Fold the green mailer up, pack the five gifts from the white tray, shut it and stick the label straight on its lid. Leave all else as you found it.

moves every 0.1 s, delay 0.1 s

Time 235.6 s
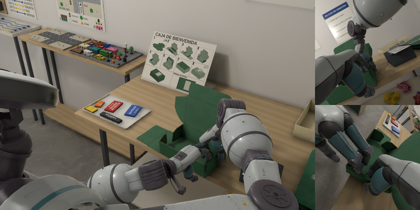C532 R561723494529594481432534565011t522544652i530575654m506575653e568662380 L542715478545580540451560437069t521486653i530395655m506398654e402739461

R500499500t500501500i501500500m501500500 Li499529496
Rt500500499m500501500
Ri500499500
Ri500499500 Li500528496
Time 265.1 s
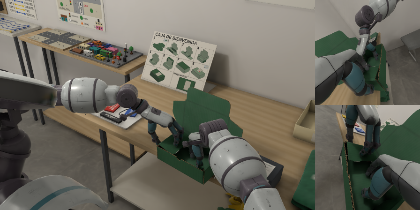C532 R542725497501600501486500599047t521525653i530592655m506592654e571669361 L512712513518598497405519525048t522474652i530409654m506403653e367661521

L504513507502509512500t500491499i500504499m500504500
Rt502504500 L504510506502510510500t501490499i500506499m500507500
Ri500500499 L504509506502512508500t500491499i500505500m500507500
L504510507502513507500t500490498i500507499m500508499e524498500
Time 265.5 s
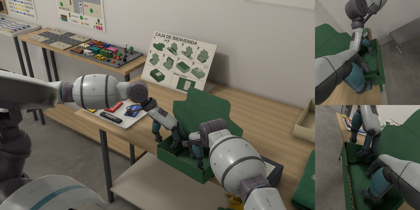C532 R542725498501600500486500599047t521524653i530592655m506592654e571669361 L512716515504600499408504539031t522465652i530417653m506409653e377660522

L504511509501513505500t500488497i500507499m500508499e523499500
L505512511501513503500t500488497i500507499m500507499
L505512512500512500500t500488497i500507498
Ri500499501 L506512512499512499500t500489497i499508498m500504499
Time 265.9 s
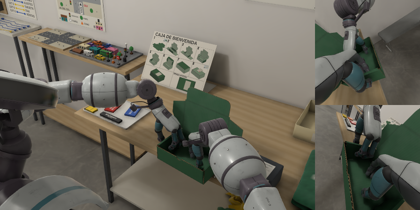C532 R542725497501600499486501599047t521525653i530593654m506592654e571669362 L513718518499600501418498557018t523458650i530423653m506418652e385661521

Rt502503500 L505513512499511499500t499488497i499510498m500504500
L504513510t499487497i499511498
L502511508t499486496i500512497m500503500
Rt502501500i501498500 Lt500484495m500504499
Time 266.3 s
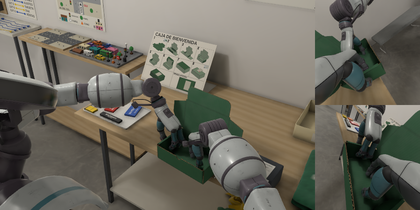C532 R542725497501600501486500599046t521526653i529593655m506592654e571669361 L514719520501600499426501567015t524456651i530422653m506420653e388663520

Rt502500500 L501510507
Ri501497500
Rt502500500
hold
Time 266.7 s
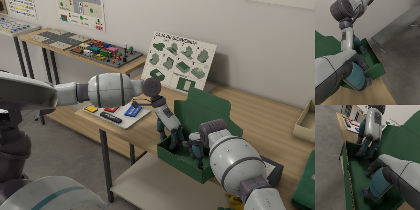C532 R542725498501600501486499599046t521525653i530592655m506592654e571669361 L514719520501600499425501567014t525456651i531422653m506421653e388663520

Rt502500501
Rt502499501
hold
Ri500497500
hold
Rt502498500
Ri500497499 L501509507
hold
L502509505
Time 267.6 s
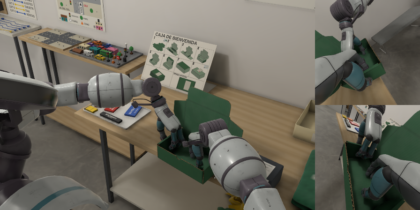C532 R542725498501600501486500599046t521525653i530591654m506592654e571669361 L514719520501600499425501567014t525456651i531422653m506420653e388663520

Rt502498501i501498500 L503509504
L504509504t499487496i499511497m500503499
Ri501499500 L505509503t499491497i499507498m500502499
L506508502t500497499i500502500m500501500
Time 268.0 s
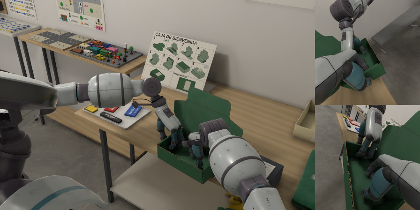C532 R542725498501600500486500599046t521525653i530590654m506592654e571669362 L514719520500600500425501567015t525456651i530422653m506421653e389663520

Rt503498501 L506509502t500499500i500499500m500499500
L505511502t500499499
Rt503498501i500500501 L504512501t496502501i499498501m500498502
L502508502t497493499i499504500m500501501
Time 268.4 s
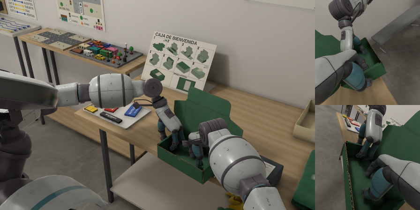C532 R542725498501600500486501599046t521524653i531590654m506592654e571669362 L515721520500600500425500566019t525460652i530421653m506420653e390664520

Ri500501501 L501505503t499484496i499510498m500504500
Ri500502500 L499503504t502477492i500514495m500507497
Ri499502500 L499502504500500500500
Ri499503500 L499502504t502479492i500515495m500508497
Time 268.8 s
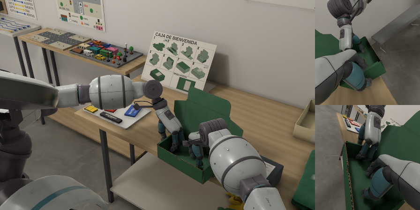C532 R542725498501600500486500599046t521525653i530590654m506592654e571669362 L514722521500600500425500566012t523455651i530424653m506422653e389664520

L500500503t501489497i500508498m500504499
Rt503498501 L501498501t501490497i500506499
Lt501493498i500505499m500500501
Rt503497501i500504501 L501497501t501491497i499507498m500502500
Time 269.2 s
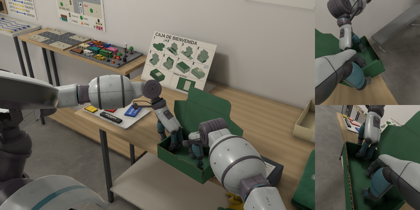C532 R542725498501600500486501599046t521525653i530590654m506592654e571669362 L514722522500600500425500566006t524452651i530427653m506425652e388664520

L501497501t501488496i499508497
L501497501t501489497i500508498
L501497501t502487496i500509497m500503499
Ri500505501 Lt502485494i500511496m500504498
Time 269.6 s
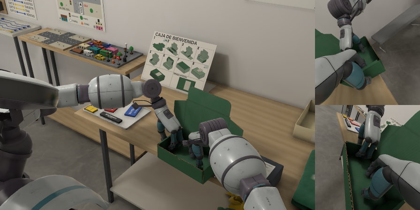C532 R542725498501600500486500599046t521525653i530590654m506592654e571669362 L514722522500600500425500566006t524452651i530427653m506425653e388664520

Lt502484493i499512495m500505498
Lt502482493i500514495m500507498
Ri499506501
hold
L502501501502500502500t503481493i499514495e504492501
Ri500506501 L502504501504500505500m500507497
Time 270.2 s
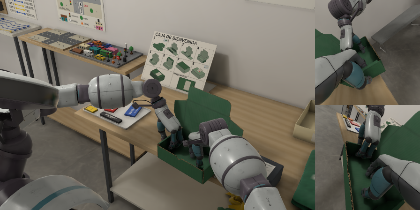C532 R542725498501600500486500599046t521525654i530591655m506592654e571669362 L514721522500600500425500566004t524451651i530427653m506426653e389663520

Rt503496500 L502506500505500506500t502484494i499512496m500506497
L501509500504500505500t503482493i499513495
Ri500506500 L501509501502500504500t503480492
hold
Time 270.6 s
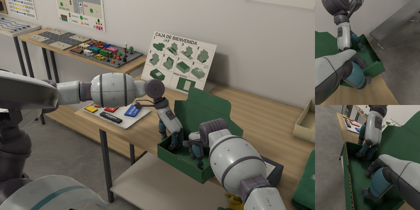C532 R542725498501600501486499599046t521525653i530591655m506592654e571669361 L514722521494600507426491566004t524452652i529428653m505427653e392660520

Rt503495501
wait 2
Ri500505501 Lt503481493i500512496
Rt503494501 Lt503484494i500510497m501504499
Lt502489496i500507498m501503499
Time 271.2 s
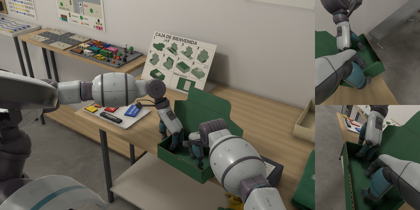C532 R542725498501600500486500599046t521525653i529592654m506592654e571669361 L514722521493600507426490566004t524452652i529428653m506427652e392660520

Ri501505501 L500508502t501497499i500502499m500501500
L500507502500500500500t499500500i500500499m499500500
Rt502493502 L500505502498500498500t499500500i500499500m499499500
L500503502496499496500t500499500
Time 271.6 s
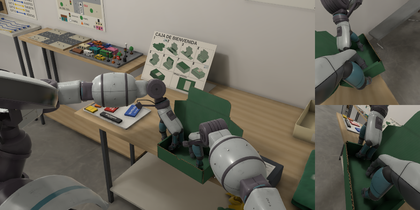C532 R542725498501600500486500599046t522525653i530592654m506592654e571669361 L514722521493600507426491566007t524454652i529427653m505427653e392660520

L499501502495499495500t500499499
Ri500505501 L500500502495500495500t500502500i500498500m500497500
Ri500504501 L501500502t500509500i500493500m500493500
Lt499512501i500491501m501491501
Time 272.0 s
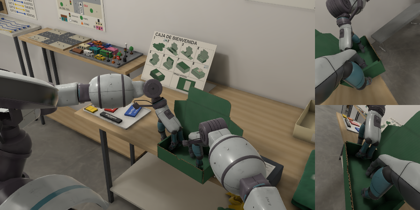C532 R542725498501600500486500599047t521524654i530593655m506592654e571669362 L514721522500600500425500566011t523455652i529425654m505424653e389663520

Lt498509501i500493501m501495501
Li500498501
Rt502493500
hold
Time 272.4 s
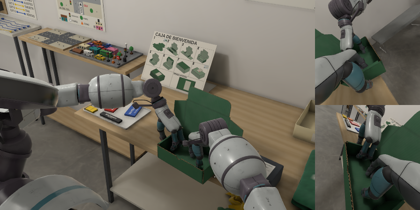C532 R542725498501600500486500599047t521524654i530593655m506592654e571669362 L514721522500600500425500566028t522466653i529418655m506417654e389663520

L501503500
Ri500504500
L501503500
hold
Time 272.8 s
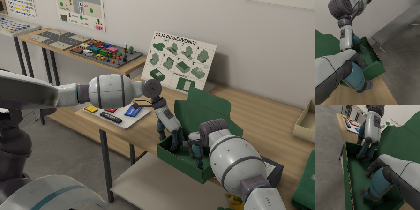C532 R542725498501600500486500599048t521524653i530593655m506592654e571669361 L514722521500600500425500566028t522466653i529418655m506418654e389664520

Ri499503501
hold
L501487501
Ri500503501 L501466501t500499500i501501500m500499501e499481504
Rt502495501 L497457506501501499500e494477505
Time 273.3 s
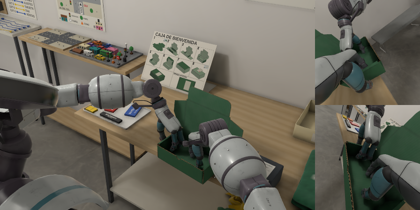C532 R542725498500600501486499599048t521523653i530592655m506592654e571669361 L514718521500600500425500566028t522466653i529418655m506418654e388660521

Ri500503500 L491465511502502498500t500496499i500503499m500501500e489483504
L490485512502502498500t500499500i500501500m500502500e489494502
L495503508t500498500i500502500m500501500e495499501
Rt503495501 L500515503t500496499i500503499m500501499
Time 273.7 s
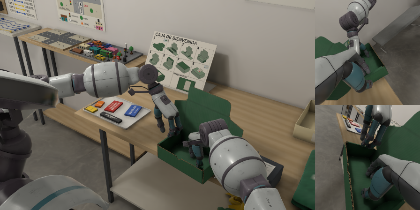C532 R541725498501600500486500599048t521524653i530593655m506592654e571669361 L511706525503600503427500568024t522464653i530420654m506418654e384656522

L502517502t500501500i500499500m500501500
L501519502
hold
Rt503493501i500500501 Li500495502
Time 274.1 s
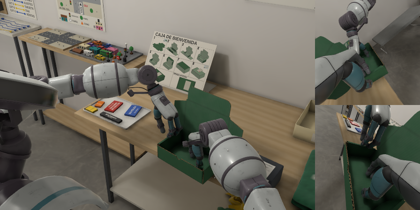C532 R542725498501600500486500599047t521525653i530594655m506592654e571669362 L512707524504600502427502568022t522464653i530423653m506421653e385657522

Ri500499500 Lm500498502
Li500494502
Li500494502
Li500493502m500497502
Ri501499500 L500509503
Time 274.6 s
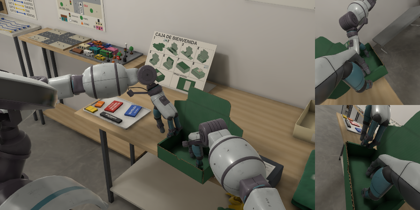C532 R541725498501600500486500599048t521525653i530593655m506592654e571669362 L511707524505600502427502568023t521465653i530422654m506420654e384657522

Ri501498500 L500495503t500501500i500491502m500497502
L499477501t500505500i500491501m500493502
L498457499t500501501i500501500m500498501e498477503
L499451497500497501500t500503500i500501499m500498499e497473503
